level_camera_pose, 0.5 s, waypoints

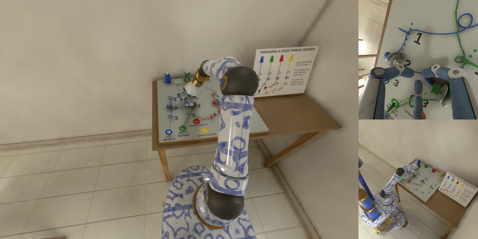R 28 568 598, -44 90 0, 90 44 2, 20, tips 0 -18 132, 15 9 133, -16 9 132. Base. Head -6 51. Camera 1385, 0 78 62, 100 0 0
R507642400456590500590544502020t500500500i500500500m500500500 B500500500 E500500

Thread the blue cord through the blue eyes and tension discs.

R512651396456590499590544503020 E501500
